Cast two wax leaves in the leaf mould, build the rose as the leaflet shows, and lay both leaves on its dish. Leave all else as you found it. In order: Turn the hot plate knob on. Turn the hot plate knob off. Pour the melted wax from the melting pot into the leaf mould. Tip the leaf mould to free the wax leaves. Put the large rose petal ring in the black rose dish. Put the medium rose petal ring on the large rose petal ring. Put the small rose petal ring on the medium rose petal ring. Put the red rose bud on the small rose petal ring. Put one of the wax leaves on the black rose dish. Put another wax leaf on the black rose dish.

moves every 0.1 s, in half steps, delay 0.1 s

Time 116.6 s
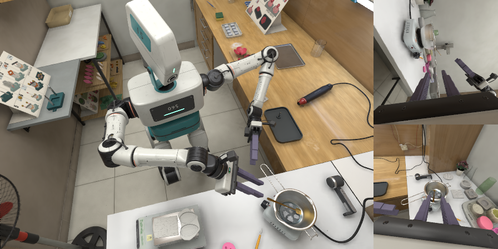C553 R546686313577562483478500402031e421652339 L551715353481504402502400496039e586674481

hold
hold
hold
hold
hold
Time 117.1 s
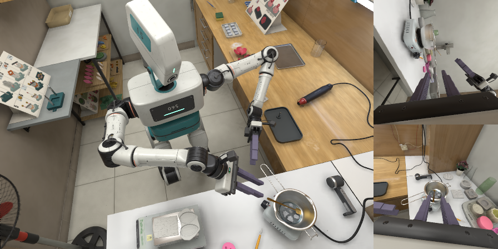C553 R546686313577562483478500402031e421652339 L551715353481504402502400496039e586674481

hold
hold
hold
hold
hold
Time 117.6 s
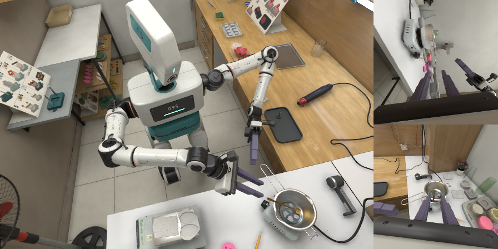C553 R546686313577562483478500402031e421652339 L551715353481504402502400496039e586674481

hold
hold
hold
hold
hold
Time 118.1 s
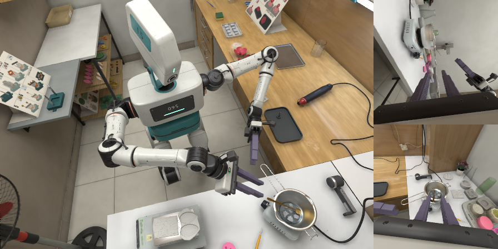C553 R546686313577562483478500402031e421652339 L551715353481504402502400496039e586674481

hold
hold
hold
hold
hold
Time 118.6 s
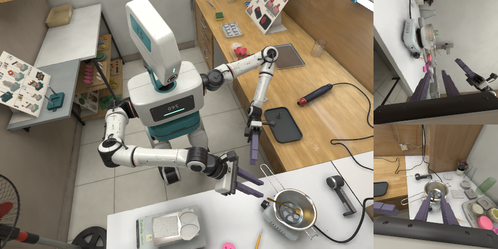C553 R546686313577562483478500402031e421652339 L551715353481504402502400496039e586674481

hold
hold
hold
hold
hold
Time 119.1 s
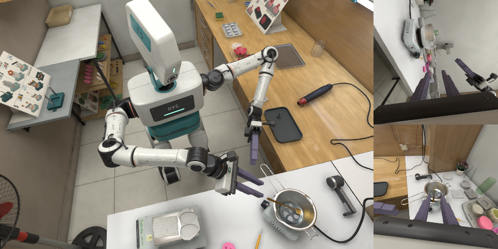C553 R546686313577562483478500402031e421652339 L551715353481504402502400496039e586674481

hold
hold
hold
hold
hold
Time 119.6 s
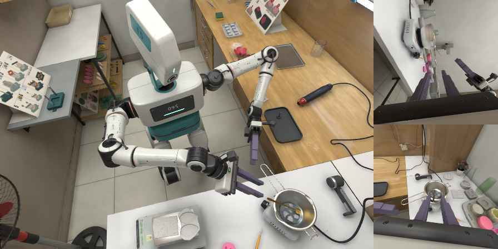C553 R546686313577562483478500402031e421652339 L551715353481504402502400496039e586674481

hold
hold
hold
hold
hold
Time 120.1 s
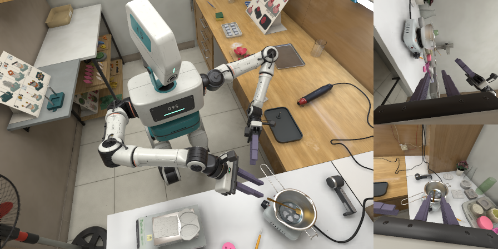C553 R546686313577562483478500402031e421652339 L551715353481504402502400496039e586674481

hold
hold
hold
hold
hold
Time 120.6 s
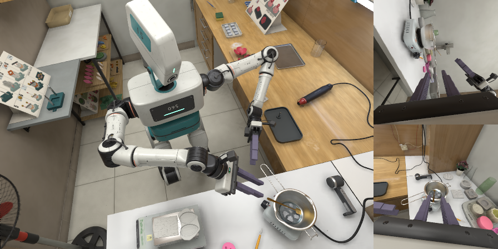C553 R546686313577562483478500402031e421652339 L551715353481504402502400496039e586674481

hold
hold
hold
hold
hold
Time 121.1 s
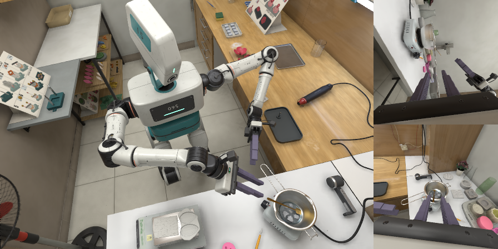C553 R546686313577562483478500402031e421652339 L551715353481504402502400496039e586674481

hold
hold
hold
hold
hold
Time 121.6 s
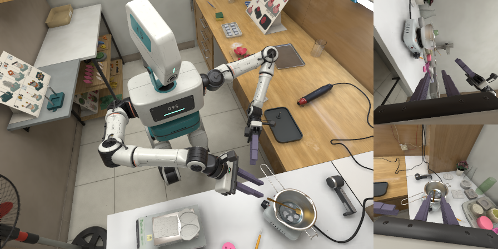C553 R546686313577562483478500402031e421652339 L551715353481504402502400496039e586674481

hold
hold
hold
hold
hold
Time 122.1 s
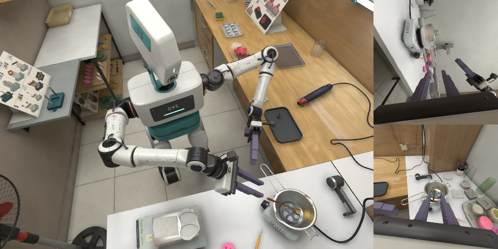C553 R546686313577562483478500402031e421652339 L551715353481504402502400496039e586674481

hold
hold
hold
hold
hold
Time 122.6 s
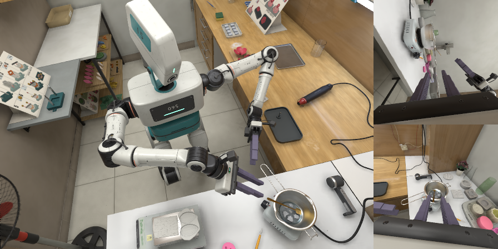C553 R546686313577562483478500402031e421652339 L551715353481504402502400496039e586674481

hold
hold
hold
hold
hold
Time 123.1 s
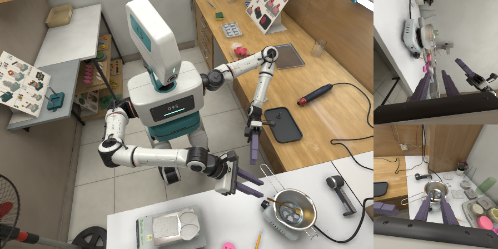C553 R546686313577562483478500402031e421652339 L551715353481504402502400496039e586674481

hold
hold
hold
hold
hold
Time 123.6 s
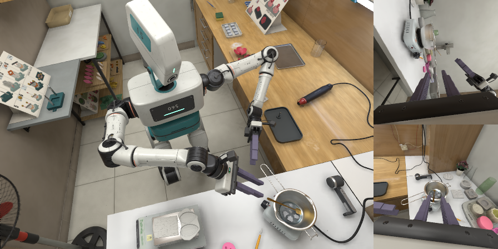C553 R546686313577562483478500402031e421652339 L551715353481504402502400496039e586674481

hold
hold
hold
hold
hold
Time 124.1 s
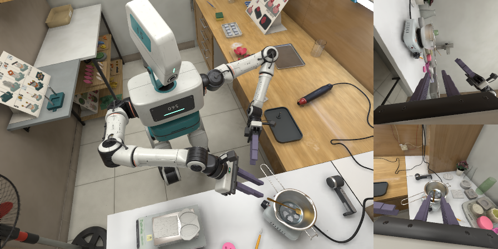C553 R546686313577562483478500402031e421652339 L551715353481504402502400496039e586674481

hold
hold
hold
hold
hold
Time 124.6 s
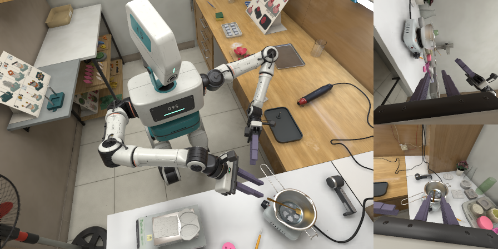C553 R546686313577562483478500402031e421652339 L551715353481504402502400496039e586674481

hold
hold
hold
hold
hold
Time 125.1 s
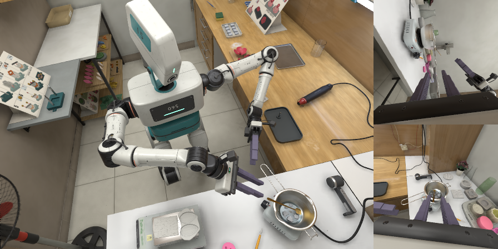C553 R546686313577562483478500402031e421652339 L551715353481504402502400496039e586674481

hold
hold
hold
hold
hold
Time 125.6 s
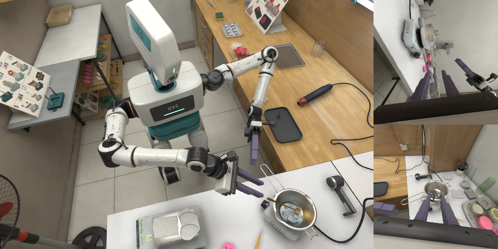C553 R546686313577562483478500402031e421652339 L551715353481504402502400496039e586674481

hold
hold
hold
hold
hold
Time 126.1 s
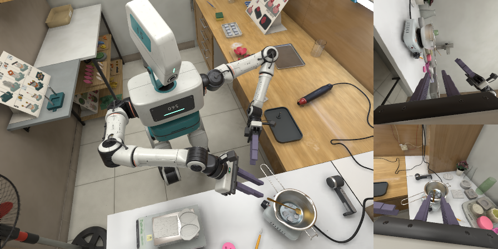C553 R546686313577562483478500402031e421652339 L551715353481504402502400496039e586674481

hold
hold
hold
hold
hold
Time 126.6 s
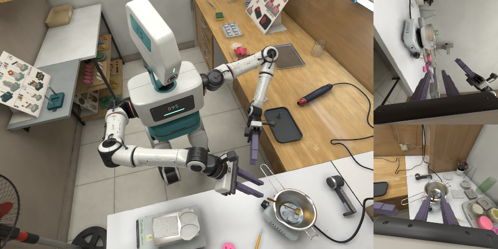C553 R546686313577562483478500402031e421652339 L551715353481504402502400496039e586674481

hold
hold
hold
hold
hold
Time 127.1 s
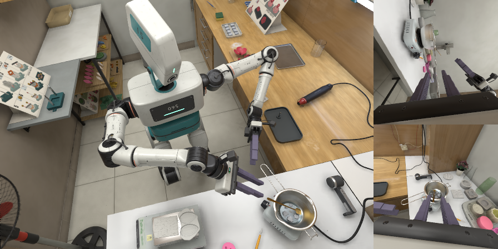C553 R546686313577562483478500402031e421652339 L551715353481504402502400496039e586674481

hold
hold
hold
hold
hold
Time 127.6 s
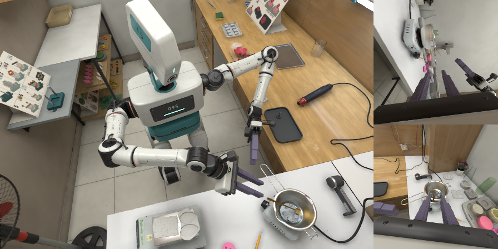C553 R546686313577562483478500402031e421652339 L551715353481504402502400496039e586674481

hold
hold
hold
hold
hold
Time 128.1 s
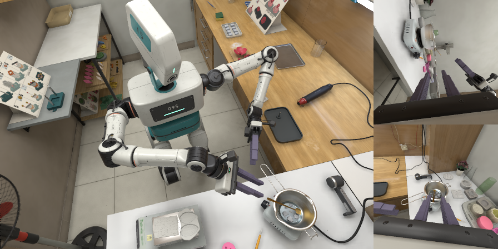C553 R546686313577562483478500402031e421652339 L551715353481504402502400496039e586674481

hold
hold
hold
hold
hold
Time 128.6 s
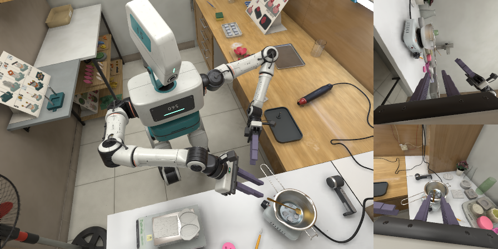C553 R546686313577562483478500402031e421652339 L551715353481504402502400496039e586674481

hold
hold
hold
hold
hold
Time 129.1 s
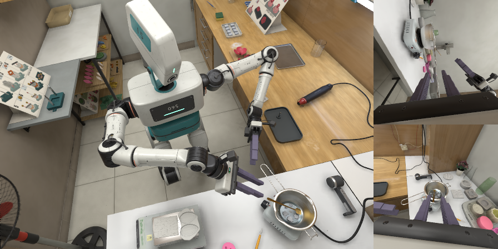C553 R546686313577562483478500402031e421652339 L551715353481504402502400496039e586674481

hold
hold
hold
hold
hold
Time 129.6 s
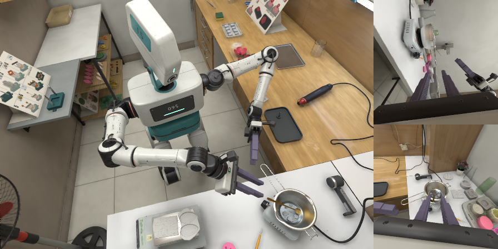C553 R546686313577562483478500402031e421652339 L551715353481504402502400496039e586674481

hold
hold
hold
hold
hold
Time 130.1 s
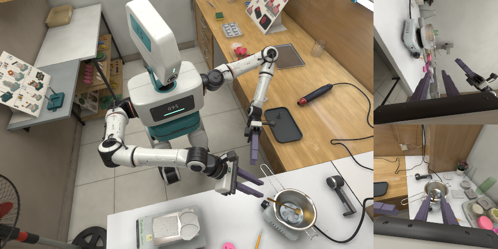C553 R546686313577562483478500402031e421652339 L551715353481504402502400496039e586674481

hold
hold
hold
hold
hold
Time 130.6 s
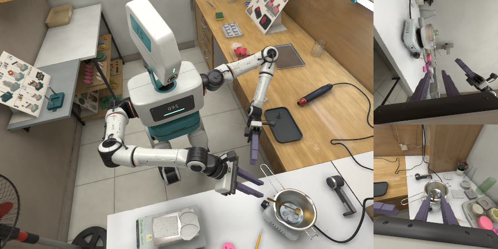C553 R546686313577562483478500402031e421652339 L551715353481504402502400496039e586674481

hold
hold
hold
hold
hold
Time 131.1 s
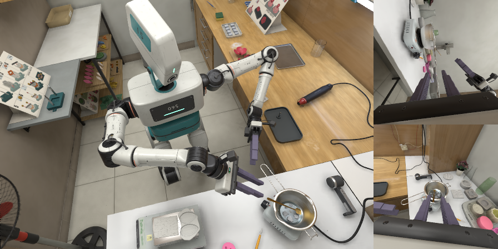C553 R546686313577562483478500402031e421652339 L551715353481504402502400496039e586674481

hold
hold
hold
hold
hold
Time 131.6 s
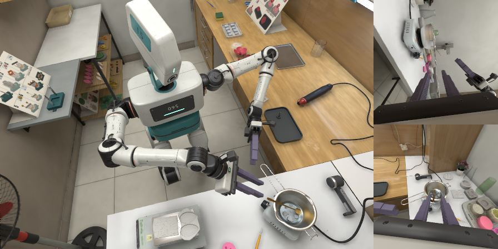C553 R546686313577562483478500402031e421652339 L551715353481504402502400496039e586674481

hold
hold
hold
hold
hold
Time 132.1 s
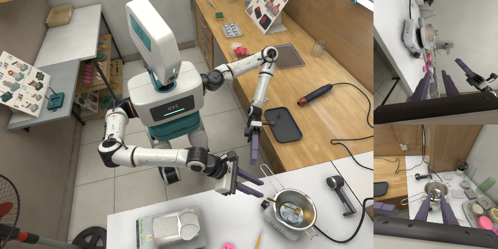C553 R546686313577562483478500402031e421652339 L551715353481504402502400496039e586674481

hold
hold
hold
hold
hold
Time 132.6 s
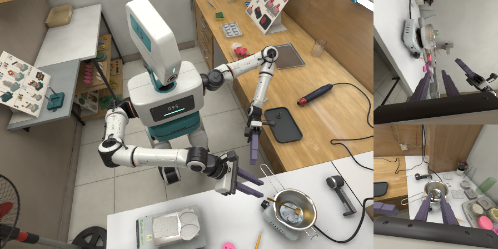C553 R546686313577562483478500402031e421652339 L551715353481504402502400496039e586674481

hold
hold
hold
hold
hold
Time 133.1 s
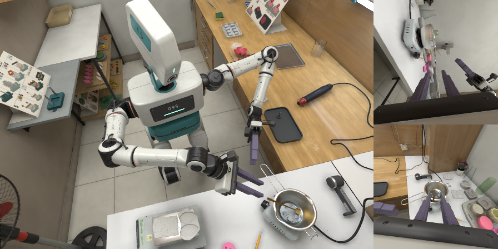C553 R546686313577562483478500402031e421652339 L551715353481504402502400496039e586674481

hold
hold
hold
hold
hold
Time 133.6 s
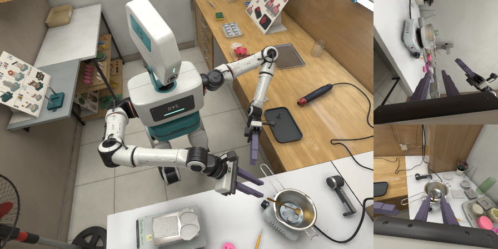C553 R546686313577562483478500402031e421652339 L551715353481504402502400496039e586674481

hold
hold
hold
hold
hold
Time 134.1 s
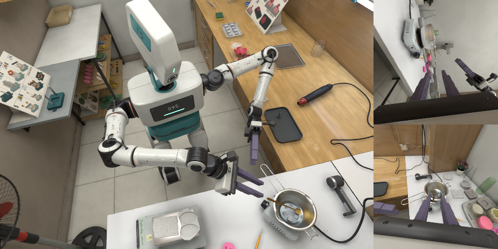C553 R546686313577562483478500402031e421652339 L551715353481504402502400496039e586674481

hold
hold
hold
hold
hold
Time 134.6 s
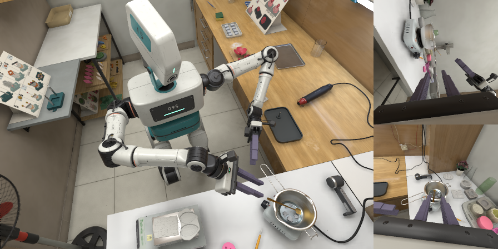C553 R546686313577562483478500402031e421652339 L551715353481504402502400496039e586674481

hold
hold
hold
hold
hold
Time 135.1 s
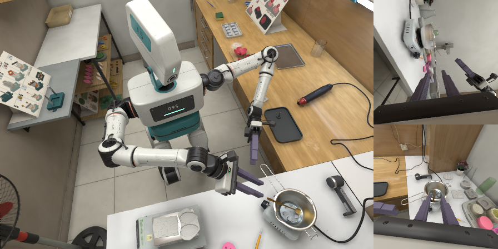C553 R546686313577562483478500402031e421652339 L551715353481504402502400496039e586674481

hold
hold
hold
hold
hold
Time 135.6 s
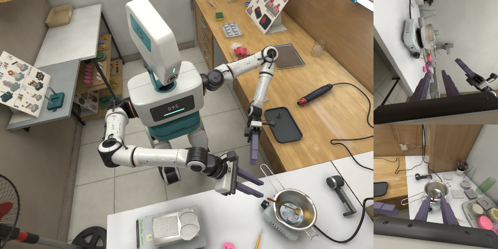C553 R546686313577562483478500402031e421652339 L551715353481504402502400496039e586674481

hold
hold
hold
hold
hold
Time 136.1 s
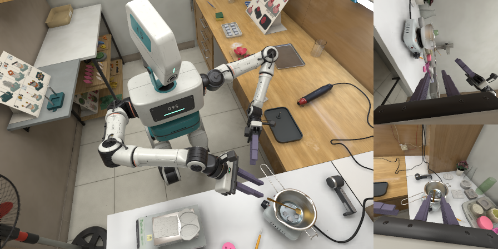C553 R546686313577562483478500402031e421652339 L551715353481504402502400496039e586674481

hold
hold
hold
hold
hold
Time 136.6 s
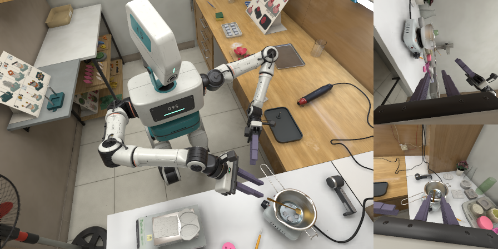C553 R546686313577562483478500402031e421652339 L551715353481504402502400496039e586674481

hold
hold
hold
hold
hold
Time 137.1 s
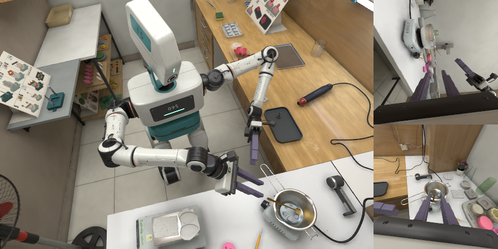C553 R546686313577562483478500402031e421652339 L551715353481504402502400496039e586674481

hold
hold
hold
hold
hold
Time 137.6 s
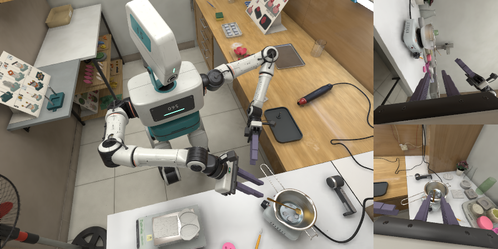C553 R546686313577562483478500402031e421652339 L551715353481504402502400496039e586674481

hold
hold
hold
hold
hold
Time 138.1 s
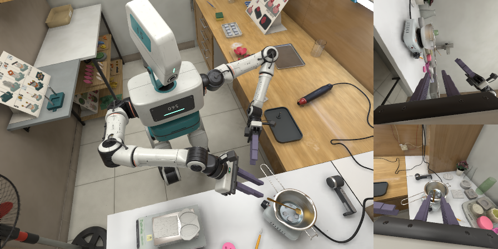C553 R546686313577562483478500402031e421652339 L551715353481504402502400496039e586674481

hold
hold
hold
hold
hold
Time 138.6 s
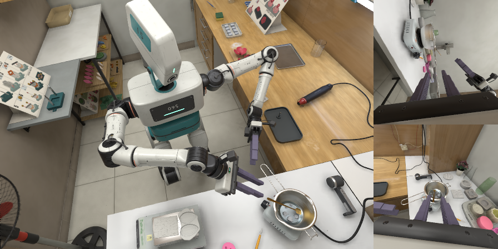C553 R546686313577562483478500402031e421652339 L551715353481504402502400496039e586674481

hold
hold
hold
hold
hold
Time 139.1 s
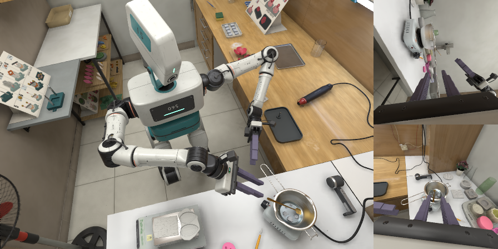C553 R546686313577562483478500402031e421652339 L551715353481504402502400496039e586674481

hold
hold
hold
hold
hold
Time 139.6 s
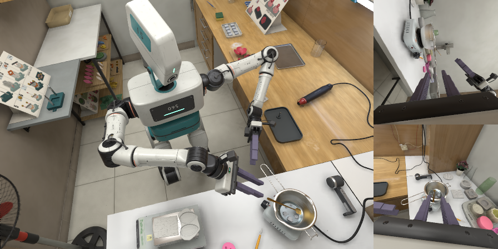C553 R546686313577562483478500402031e421652339 L551715353481504402502400496039e586674481

hold
hold
hold
hold
hold
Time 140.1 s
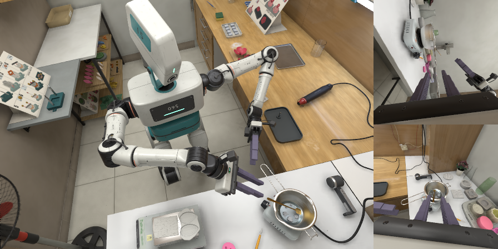C553 R546686313577562483478500402031e421652339 L551715353481504402502400496039e586674481

hold
hold
hold
hold
hold
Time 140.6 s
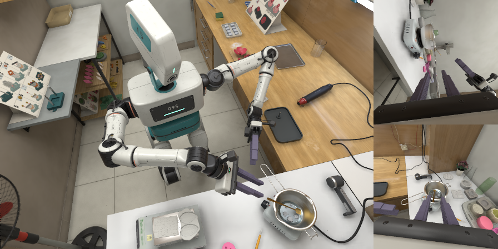C553 R546686313577562483478500402031e421652339 L551715353481504402502400496039e586674481

hold
hold
hold
hold
hold
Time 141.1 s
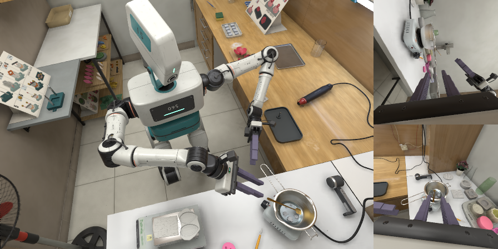C553 R546686313577562483478500402031e421652339 L551715353481504402502400496039e586674481

hold
hold
hold
hold
hold
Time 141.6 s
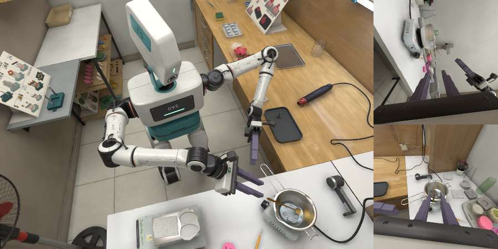C553 R546686313577562483478500402031e421652339 L551715353481504402502400496039e586674481

hold
hold
hold
hold
hold
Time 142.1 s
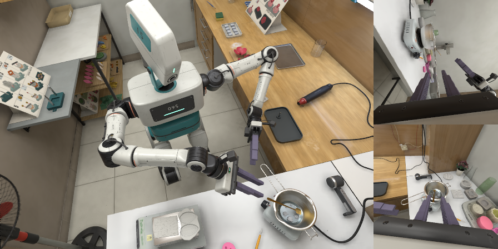C553 R546686313577562483478500402031e421652339 L551715353481504402502400496039e586674481

hold
hold
hold
hold
hold
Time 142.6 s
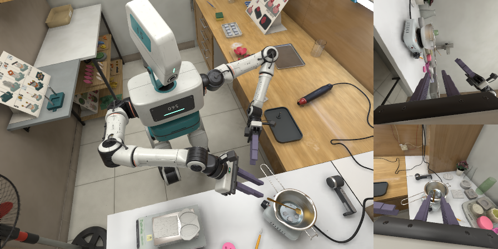C553 R546686313577562483478500402031e421652339 L551715353481504402502400496039e586674481

hold
hold
hold
hold
hold
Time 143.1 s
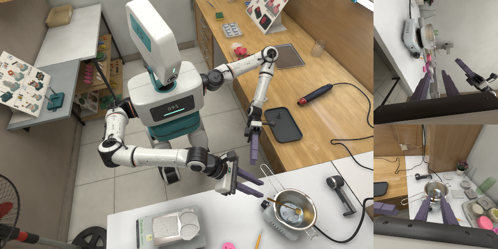C553 R546686313577562483478500402031e421652339 L551715353481504402502400496039e586674481

hold
hold
hold
hold
hold
